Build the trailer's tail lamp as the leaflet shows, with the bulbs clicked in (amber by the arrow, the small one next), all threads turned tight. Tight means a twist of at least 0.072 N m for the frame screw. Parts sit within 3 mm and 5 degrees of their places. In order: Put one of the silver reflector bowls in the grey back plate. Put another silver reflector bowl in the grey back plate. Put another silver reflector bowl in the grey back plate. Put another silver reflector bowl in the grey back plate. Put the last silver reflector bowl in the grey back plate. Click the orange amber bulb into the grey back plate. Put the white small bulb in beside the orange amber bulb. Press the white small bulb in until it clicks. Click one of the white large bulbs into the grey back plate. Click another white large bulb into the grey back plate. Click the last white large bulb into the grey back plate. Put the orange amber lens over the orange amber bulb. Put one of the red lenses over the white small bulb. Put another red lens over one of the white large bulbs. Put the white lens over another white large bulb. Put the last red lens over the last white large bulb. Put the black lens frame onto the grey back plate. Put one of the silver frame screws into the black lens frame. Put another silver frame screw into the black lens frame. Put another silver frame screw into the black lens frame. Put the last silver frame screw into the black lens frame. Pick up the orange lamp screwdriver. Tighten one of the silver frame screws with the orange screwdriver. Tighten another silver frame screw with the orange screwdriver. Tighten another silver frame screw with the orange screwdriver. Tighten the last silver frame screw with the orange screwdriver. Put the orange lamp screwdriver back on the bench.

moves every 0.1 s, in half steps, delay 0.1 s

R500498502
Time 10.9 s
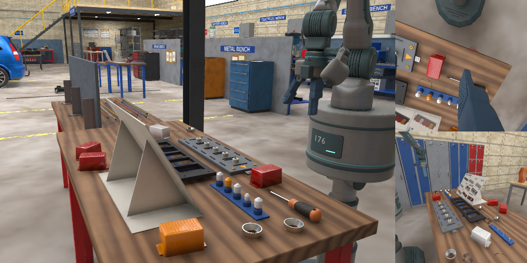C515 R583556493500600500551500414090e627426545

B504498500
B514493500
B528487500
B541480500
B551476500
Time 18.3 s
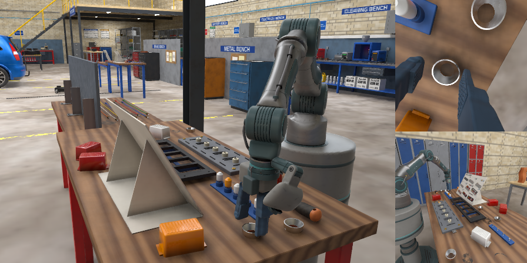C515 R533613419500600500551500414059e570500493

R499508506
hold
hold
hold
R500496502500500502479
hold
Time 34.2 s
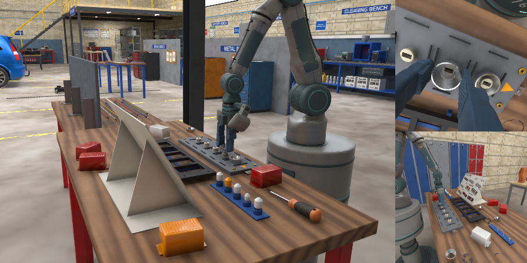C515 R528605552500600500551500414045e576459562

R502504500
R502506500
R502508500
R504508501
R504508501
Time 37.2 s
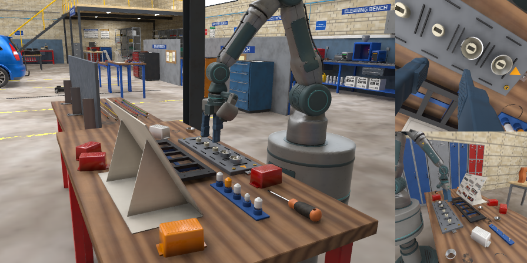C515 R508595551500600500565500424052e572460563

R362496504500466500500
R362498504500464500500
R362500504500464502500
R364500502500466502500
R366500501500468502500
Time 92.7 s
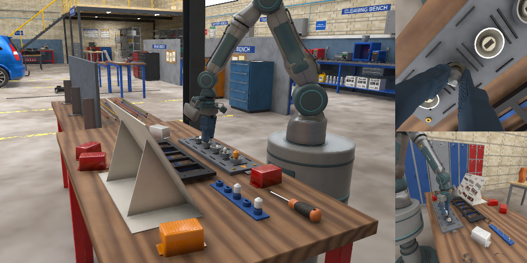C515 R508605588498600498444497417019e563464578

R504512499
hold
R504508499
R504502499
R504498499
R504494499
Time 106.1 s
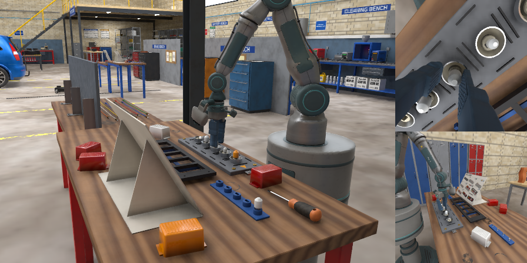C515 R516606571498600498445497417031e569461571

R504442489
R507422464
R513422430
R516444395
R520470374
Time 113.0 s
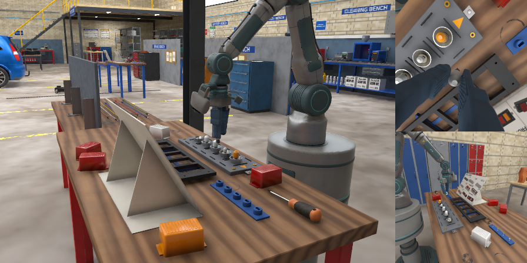C515 R515586538500600497445497416019e582457561

R468500639
R468500639
R468500641502500502500
R468500641
R470502640
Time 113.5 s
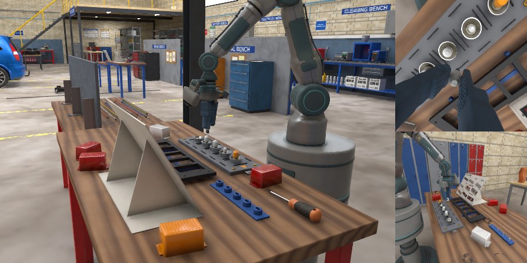C515 R507586572499600497445497416019e578458571

R471512634
R473524623
R481544589
R490560553
R496560521
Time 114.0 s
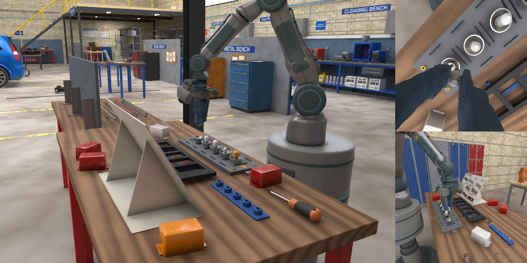C515 R500591603499600496445496417019e567463583

R499548506
R502526502
R502508500
hold
hold
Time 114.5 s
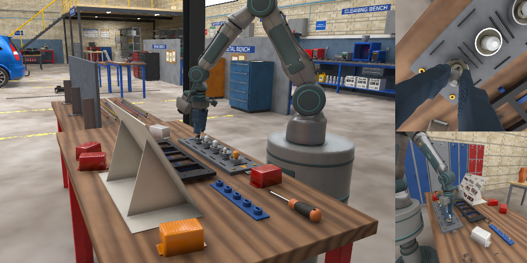C515 R499602606499600498445497416019e560467586

hold
hold
R504498499
R506498497
hold
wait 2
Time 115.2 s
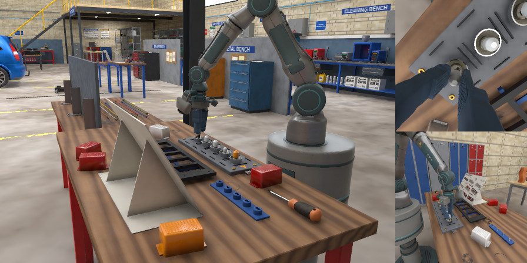C515 R499602605499600498445497416019e560467586

hold
R502498498
R504500497
R504504497
R504508497
R502508500
R502508500
R502508500498500500500
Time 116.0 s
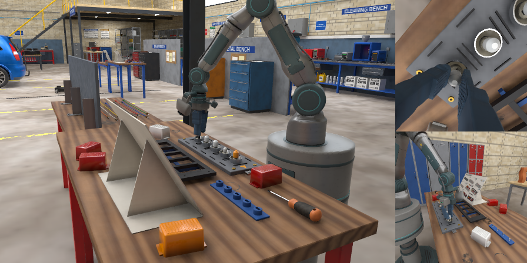C515 R499603605499600498445498416019e559467586

R502508500
R504508499
R504508499
R504510499
R504512499
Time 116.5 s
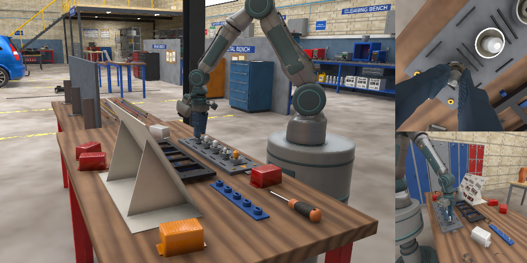C515 R499605605498600497445497416019e558468587

R504514499
hold
R502508498
R504504497
R504498497
R504496499
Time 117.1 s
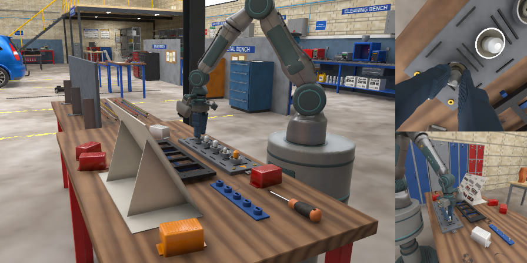C515 R499605605499600498445497416019e558468587

R504494499
hold
hold
R502494498500500500521
hold
hold
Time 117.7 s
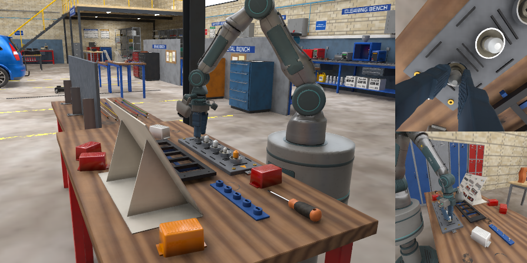C515 R499605605499600497445497416023e558468587

hold
hold
hold
R504486499
R502462498
R501428496500498500500
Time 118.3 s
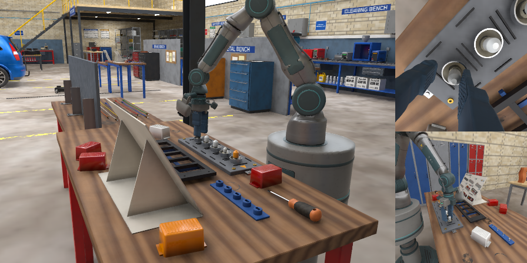C515 R499604605499600497445497416040e559468586

R501398496500494500500
R511382482500492502500
R526386456498490502500
R544410422498488500500
R558442399498488500500
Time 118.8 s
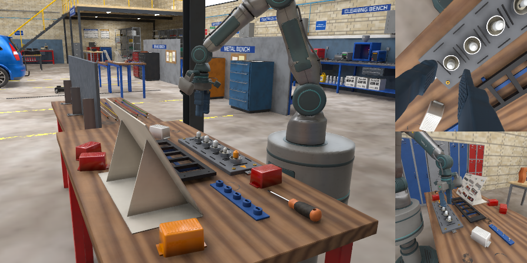C515 R502578599497600497450496413040e575459580

R565472384498488500500
R568488379498486500500
R568496377498486498500
R568498377498486498500
R566500375496484501500
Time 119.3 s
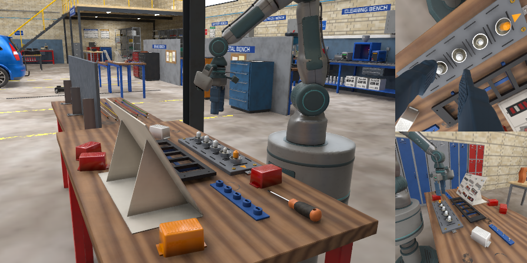C515 R517573570497600497460496408040e595454571

R559500373496484501500
R550500368496484501500
R541500364496484501500
R532500361496484501500
R522500361494484501500
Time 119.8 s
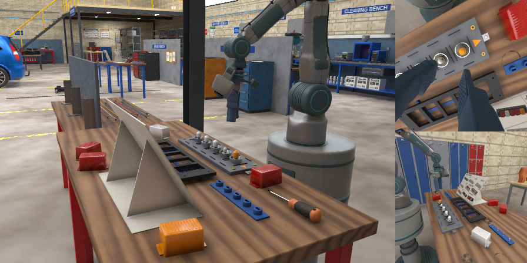C515 R530573538496600497473496404040e604454569

R510500362494482501500
R500500362496482501500
R492500361496482501500
R481500361496482501500
R474500364494484501500
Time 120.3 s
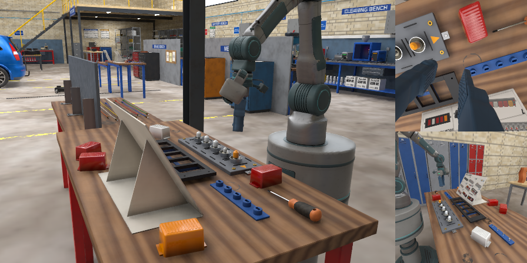C515 R529573500495600495489495401040e591456555

R466500366496484501500
R460500369496484503500
R456500368496482503500
R455500370496484503500
R453500371496484503500
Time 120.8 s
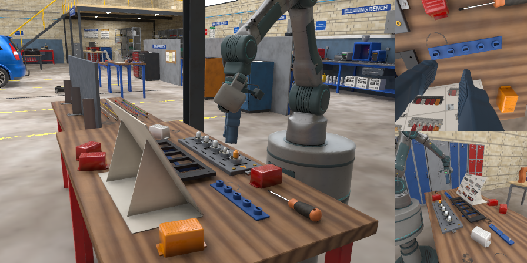C515 R520573471495600494502494400040e580462539

R451500371496484503500
R451500371496484503500
R451502371496486503500
R453502371496486503500
R453504375496486503500
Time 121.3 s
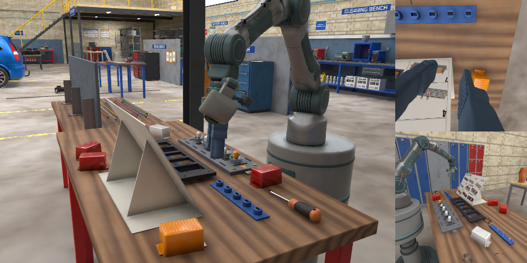C515 R507573438494600493515493401040e568478517

R455510380496488503500
R459520392498490502500
R467536413498492502500
R472548430496492503500
R479558445496492503500
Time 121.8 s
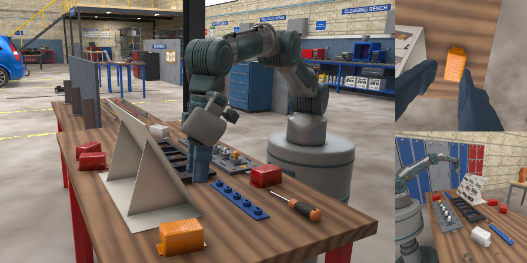C515 R497578411494599492524494403040e557507496

R487568462498494502500
R494572479498494502500
R497558493
R500536502
hold
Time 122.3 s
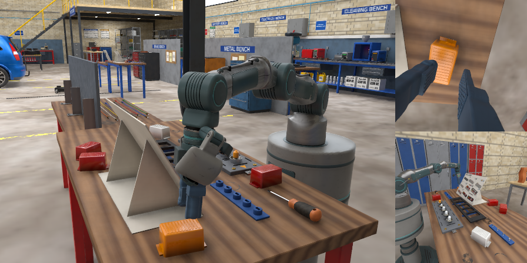C515 R494593403493599491529493405040e553530488

R503502504
R503498506
hold
hold
hold
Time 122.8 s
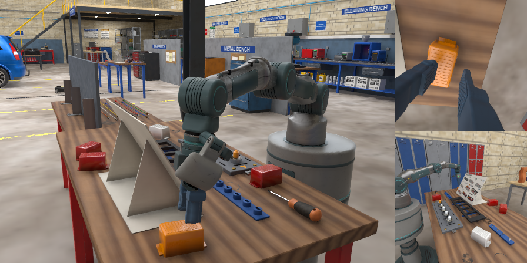C515 R494595403493599490529493405040e553529488

hold
R503498506500498500529
hold
R503496506500500500500
R501496506
hold
R503498506
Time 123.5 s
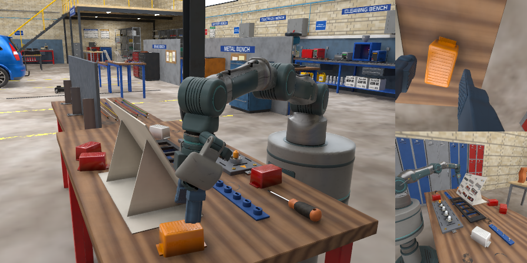C515 R494595403493599491530493405069e552531488

R502504508500498500500
R501520516500496500500
R498538521500496500500
R499548515
R502546508498498500500
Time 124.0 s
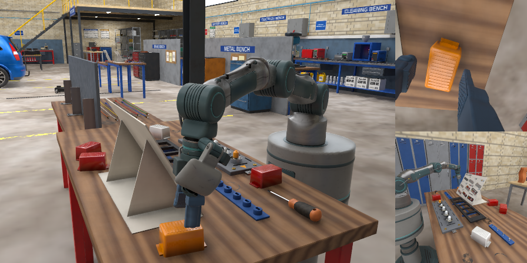C515 R493600405493599491532493405069e552528489

R502534508
R500516510
hold
hold
hold
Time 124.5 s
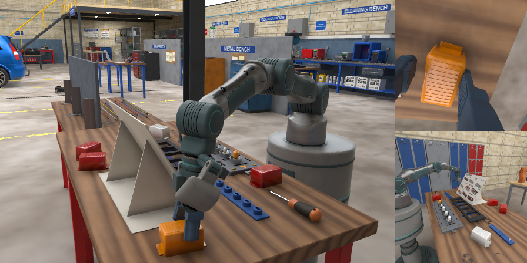C515 R493607406493599490532493406069e552527489

hold
hold
R502496508
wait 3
R503498504500500500478
hold
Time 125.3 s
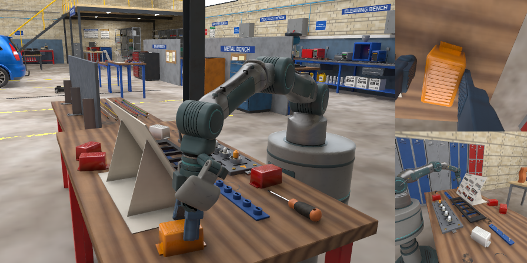C515 R493607407493599490532493406069e552526490

hold
hold
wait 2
R501496504
R501476504500500500504
R501452506
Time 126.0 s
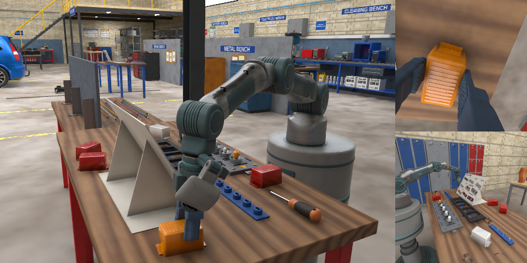C515 R493607406493599490532493406054e552526490

R505416515500498500500
R512394530
R519394557500498500500
R529414586500498500500
R536442611502496500500
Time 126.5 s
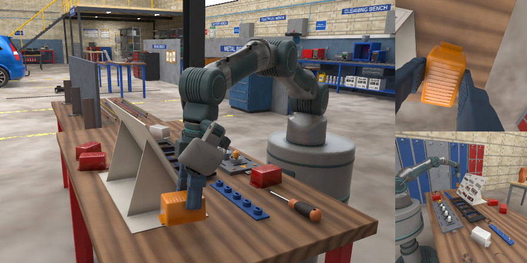C515 R495588412493599490533493406054e555511495

R540466625502496500500
R543486628504496499500
R542494632504496499500
R542496632
R542496632502498500500
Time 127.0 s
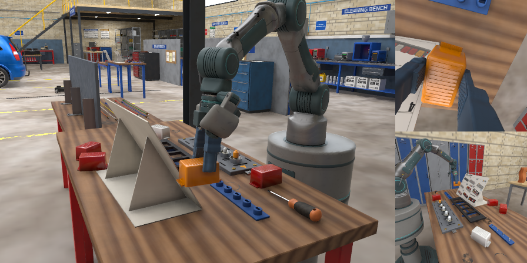C515 R505580441493599490537493407054e565480516

R544496632504496499500
R544498632
R543498630504496499500
R541496631502496500500
R541496631502496502500
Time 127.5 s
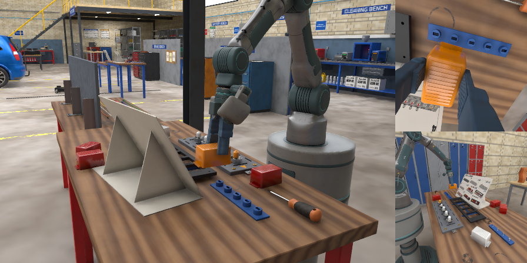C515 R515580474493599490539494408054e576464537

R541496631504496499500
R543498630504496499500
R543498628504496499500
R541500627
R540504621504498499500
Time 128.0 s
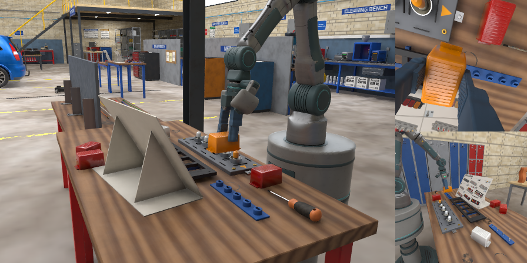C515 R527580509493599490543494410054e593455560

R535512605504498499500
R527520586
R518526560
R511530535502498502500
R505522513
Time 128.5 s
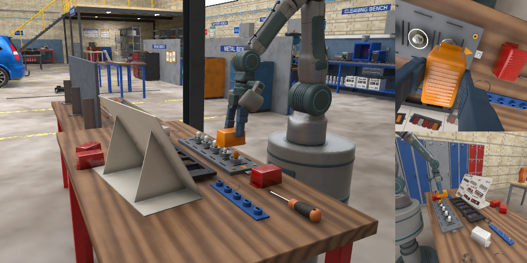C515 R534585530493599491544495410054e599454566

R501510504
hold
hold
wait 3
R500498498
hold
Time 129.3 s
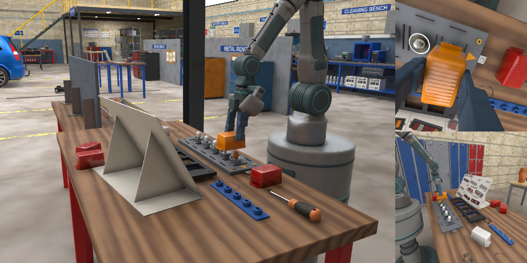C515 R535588532493599492545496411054e598454565

hold
R502498502
hold
hold
B495500500
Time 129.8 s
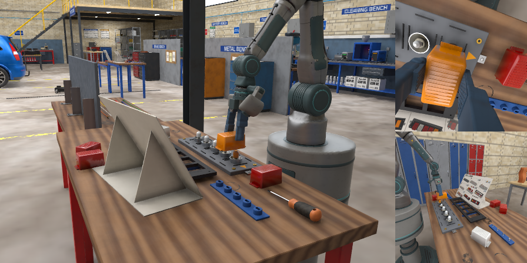C515 R534588532493599492545496411054e597454565

B486501500
B480502500
B484502500
hold
hold
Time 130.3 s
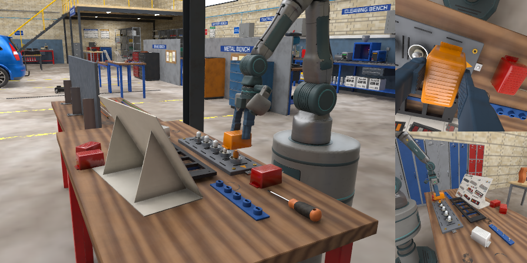C515 R541588535492599492545496411054e603454568

hold
hold
hold
R504516501
R504534499
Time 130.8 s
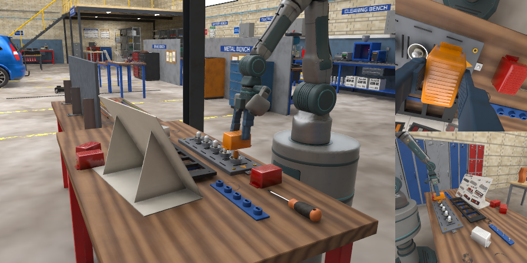C515 R540589535493599492545496411054e602454567

R504540499
R502530500
R502516502498502500500
hold
R502498502
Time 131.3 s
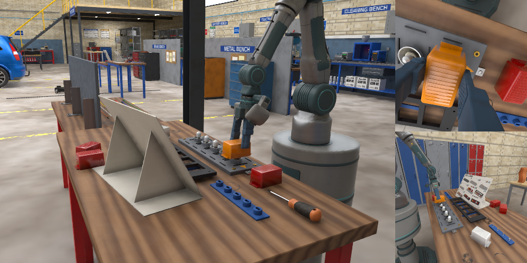C515 R540596534493599491544495410054e596455564

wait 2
R500498502
R499500504496500499500
R499502504
R501506504
R502508502
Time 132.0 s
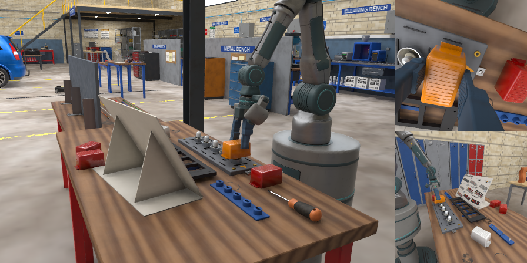C515 R540596535494599489544493411054e595456564

R502510500
R502510500498500500500
R502510502
R502508502
R502508502
